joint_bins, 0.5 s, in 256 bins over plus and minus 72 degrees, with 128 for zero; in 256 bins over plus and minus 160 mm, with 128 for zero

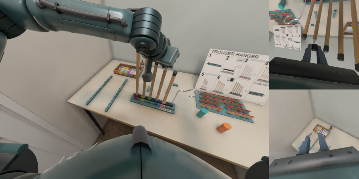R joints 123 7 -62 56 81 -90 -156, 554 11 1379, 65 37 -67, 49 -87 0, 27. L joints 118 15 -98 111 71 -57 -109, 451 -103 1099, 58 -46 -67, 62 79 0, 17. Torso joints 360. Base. Head 3 46. Camera 110 4 1289, 70 3 -72, 5 -100 0

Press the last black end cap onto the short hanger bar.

128 128 128 128 128 128 128 62 124 122 126 117 127 131 124 0 128 128 128 128 128 128
